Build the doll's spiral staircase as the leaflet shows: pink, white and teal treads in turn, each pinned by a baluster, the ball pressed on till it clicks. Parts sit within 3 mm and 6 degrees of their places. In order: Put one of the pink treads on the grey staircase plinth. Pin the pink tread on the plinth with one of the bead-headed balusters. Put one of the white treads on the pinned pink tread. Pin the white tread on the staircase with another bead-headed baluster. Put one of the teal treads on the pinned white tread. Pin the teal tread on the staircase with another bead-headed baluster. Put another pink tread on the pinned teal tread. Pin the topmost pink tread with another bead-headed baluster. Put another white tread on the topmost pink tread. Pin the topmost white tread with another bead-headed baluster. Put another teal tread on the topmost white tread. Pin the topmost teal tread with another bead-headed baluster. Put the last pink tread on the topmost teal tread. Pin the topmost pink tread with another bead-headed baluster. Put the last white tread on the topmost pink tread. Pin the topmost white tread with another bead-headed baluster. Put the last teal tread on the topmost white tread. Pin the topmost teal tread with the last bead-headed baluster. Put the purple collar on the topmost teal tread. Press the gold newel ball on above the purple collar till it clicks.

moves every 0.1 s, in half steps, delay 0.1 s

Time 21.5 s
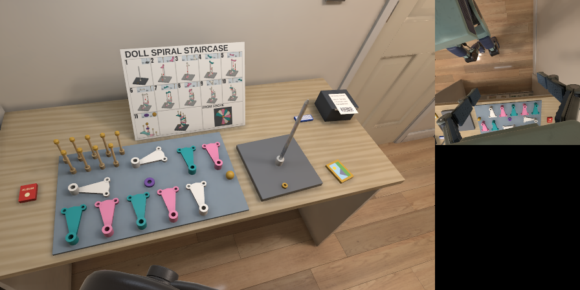C551 R493610246500600500410500455138e572508225

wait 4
Re502500509
hold
hold
Re504500511
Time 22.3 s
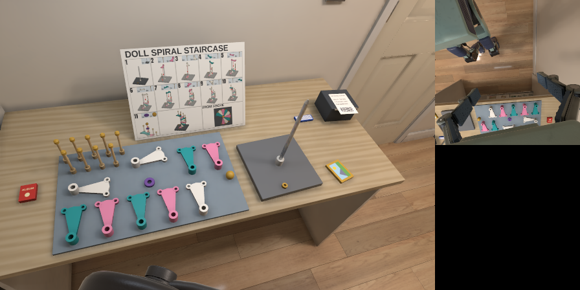C551 R493610246500600500411500455138e572508226

hold
hold
hold
hold
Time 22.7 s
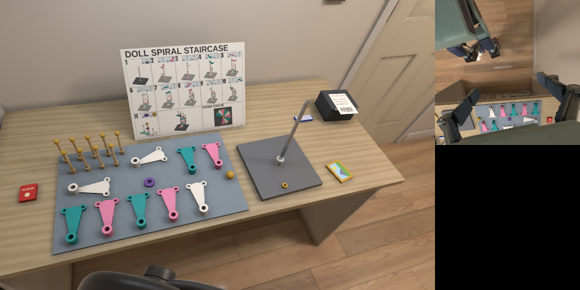C551 R493610246500600500410500455138e573508228

B505502500
B515506501
B528510503
B540514504
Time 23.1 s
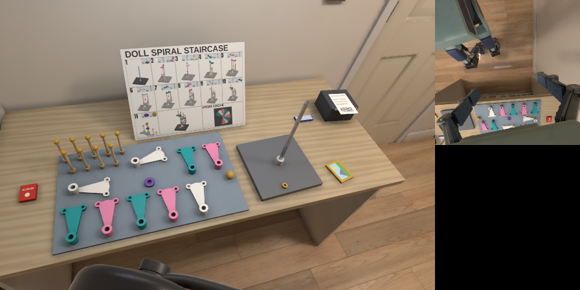C551 R492609248499600500411499455138e571508229

B550518505
B554520505
B555521505
B553520505
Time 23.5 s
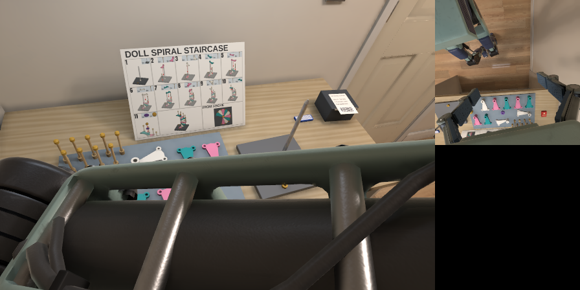C551 R475610262500600500411500454138e555508244

B547518505
B538514504
B526509502
B513504501
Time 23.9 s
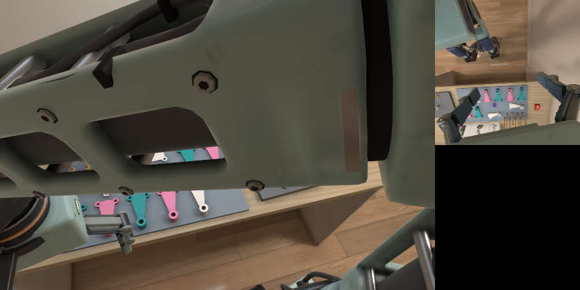C551 R459610275500600500412500453138e537508259

hold
hold
hold
hold
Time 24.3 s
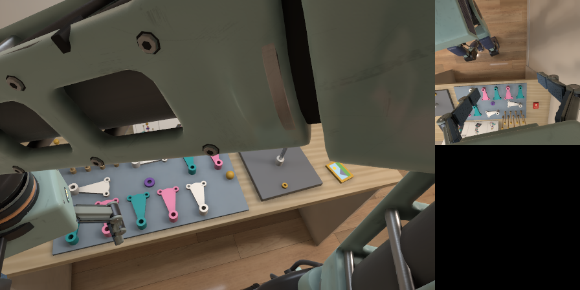C551 R455610278500600500412500453138e535508261

hold
hold
hold
R499502504502498501500
R498504508502496499500
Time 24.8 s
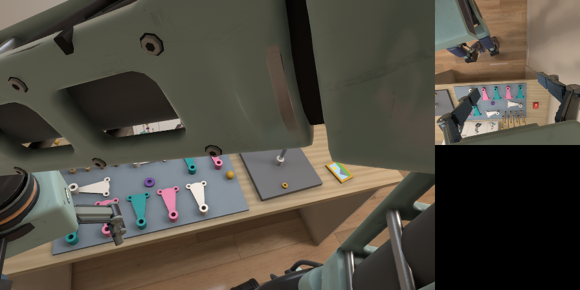C551 R455610278500600500412500453138e535508261

R496508514505494497500
R495510519507490498500
R494512523507486496500
R493516527508484494500
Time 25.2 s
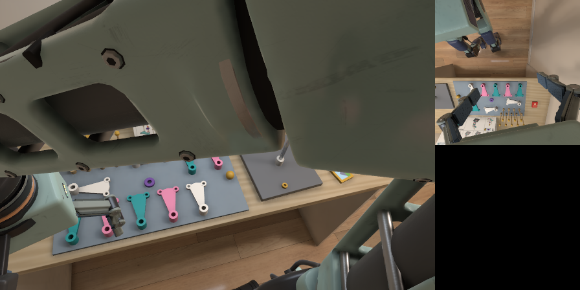C551 R454612281501600504415503447138e533508261

R492522531508484494500
R495524536508480494500
R494526538508478492500e465504507
R491530541507476489500e459506516
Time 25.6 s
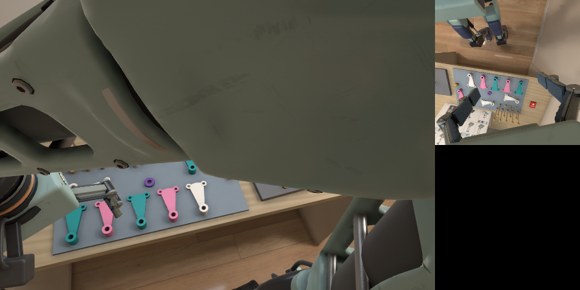C551 R453616288506599510424511436138e525508260

R492538547505472489500e453510523
R492542547503470488500e456510528
R495540542501470490500e461512531
R496542540498470491500e465512538
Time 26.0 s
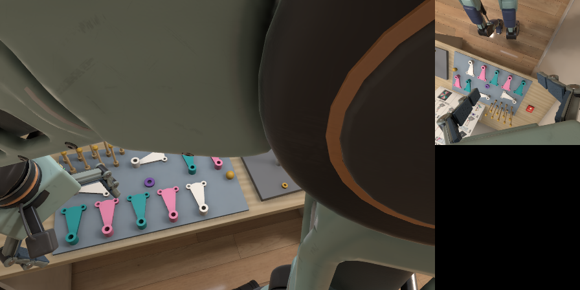C551 R451624298512598515440519422138e516510264

R496544540496470493500e468514543
R494542538493472494500e475516549
R495540534491472496500e479518555
R493540533490470497500e487518559
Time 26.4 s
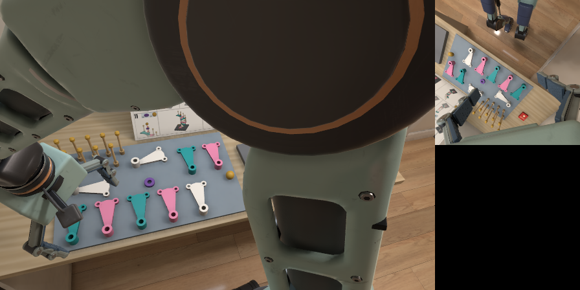C551 R450634307515598514461518410138e508513274

R492536529489472501500e495518559
R493532527489476503500e501518558
R491528527490476506500e508518558
R490522524490478506500e513518553
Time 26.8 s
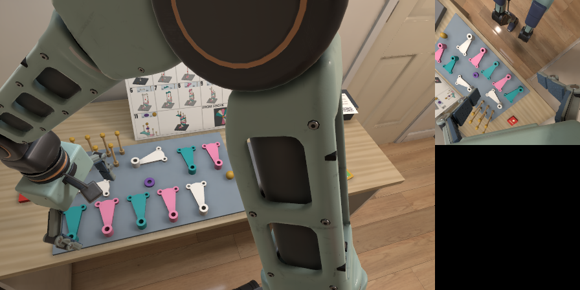C551 R449641313513599509478511403138e506518287

R490518522490480508500e516518548
R491514520492484508500e517514544
R491510518494486509500e519512538
R490506516496488509500e519512532
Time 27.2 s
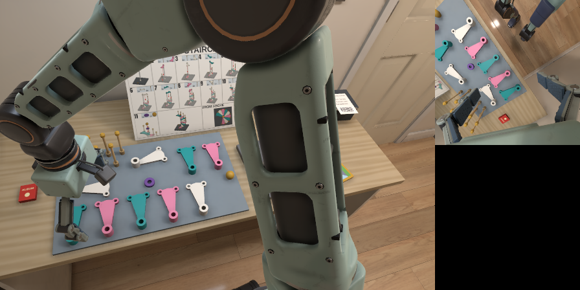C551 R446645318506600503495503400138e509522299

R492504514496490507500e518510525
R495502511497492505500e513508520
R496500507499496504500e511504513
R497500503499498504500
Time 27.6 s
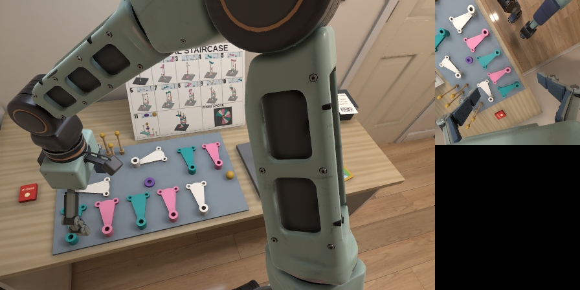C551 R445646321501600500502500400138e513524305

hold
hold
hold
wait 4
R501490498
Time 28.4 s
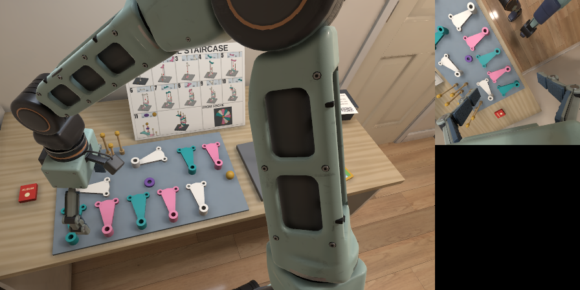C551 R445646322500600500502500400138e514525306

R501480498500500500460
R500480500500500500460
R499492502501500498460
R500520500501500498460
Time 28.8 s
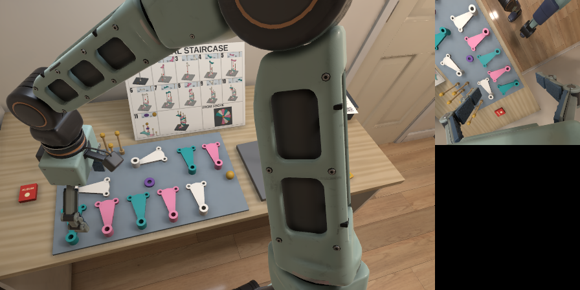C551 R445643321500600500502500400129e515523304

R501548498500500500460
R502576499500500500460
R502596499500498500460
R501602498500500500469
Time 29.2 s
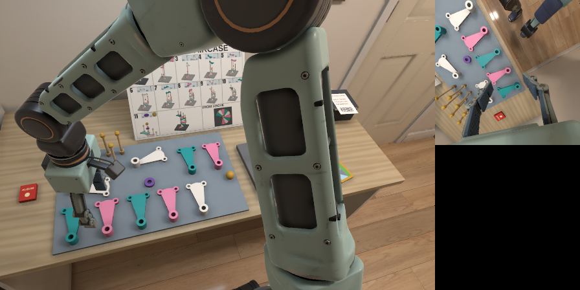C551 R445653321501600500502500400073e511527308

R501596498
R501576498
R501556498
R502532501
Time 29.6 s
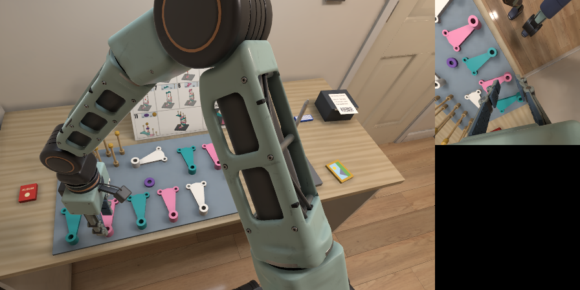C551 R445673321501600500502500400042e501537314

R502518501
hold
hold
hold
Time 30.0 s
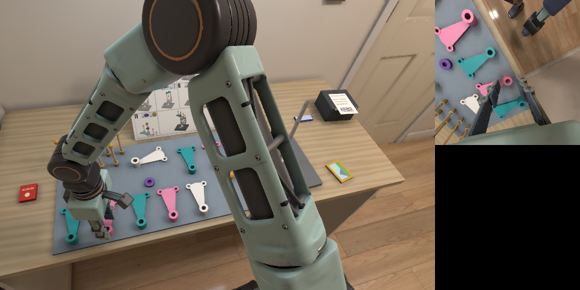C551 R445678321501600500502500400042e498539315

hold
hold
R494514500
R489526501
R492526500
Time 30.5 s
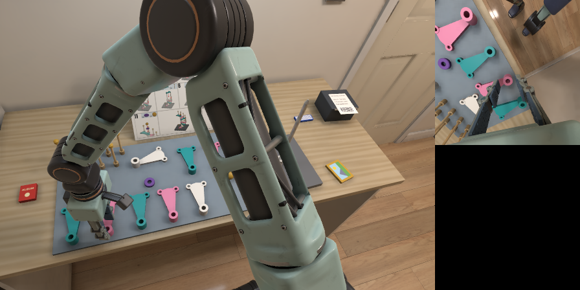C551 R444680322501600500502500400042e497540316

R496520499e493516511
R500510500e500508508
hold
hold
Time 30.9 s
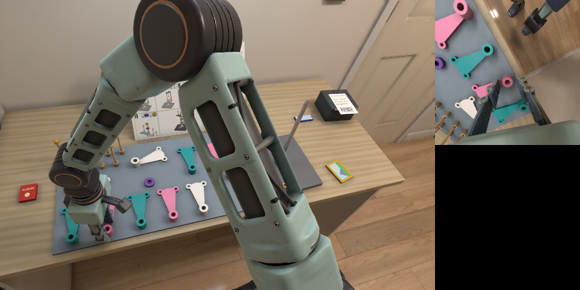C551 R444684322501600500502500400042e495544318

R500500500500500500479
hold
hold
hold
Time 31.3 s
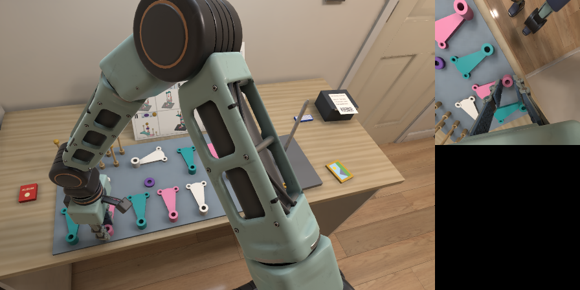C551 R444684322501600500502500400025e495544318

hold
hold
R500500500500500500495
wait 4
R500488500
R504472501500502500500
R518452509500514500500
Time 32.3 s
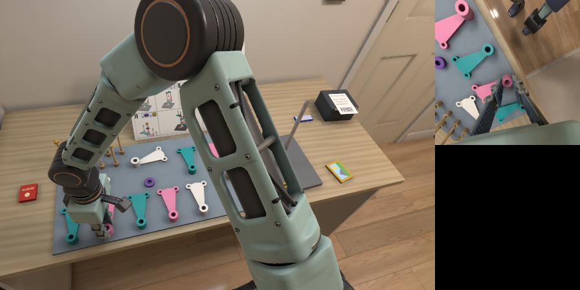C551 R444683322501600500502500400025e496543317

R538440520500526500500
R564434531500544500500
R583434538500558500500
R594438545498564499500
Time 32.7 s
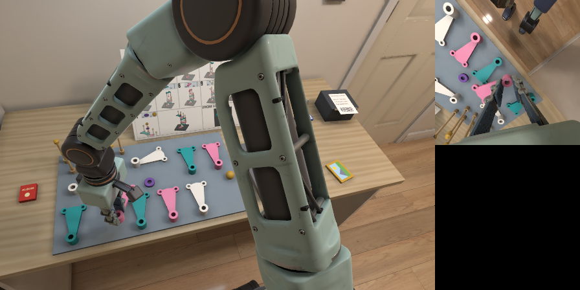C551 R455668327500600501476501403025e506533313

R596442546498566499500
R599444549499568498500
R597444546499568498500
R599444549501568498500
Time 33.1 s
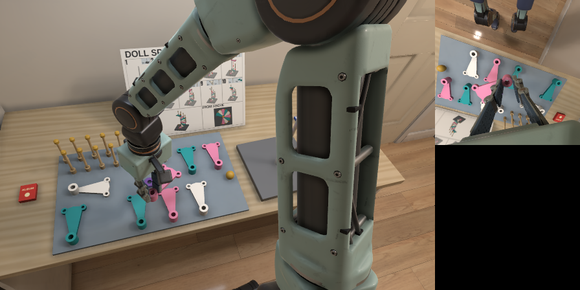C551 R476655336500600500432500427025e522521304

R601444549501568498500
R599446547499568498500
R597444546501568498500
R597444546501566498500
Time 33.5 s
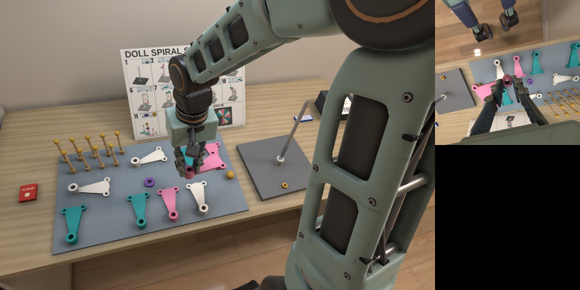C551 R498643347499600500404499472025e532515293

R599444547501566498500
R599446547501568498500
R597446546501568498500
R599444547501568498500
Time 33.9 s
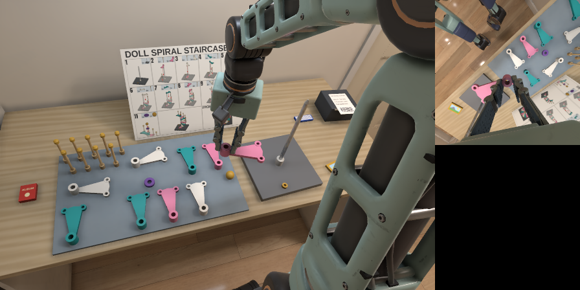C551 R520630357500600500403499524025e536512286

R601444547499568498500
R599446547500568500500e524506512
R599446547500568500500e527506515
R599444547501568498500
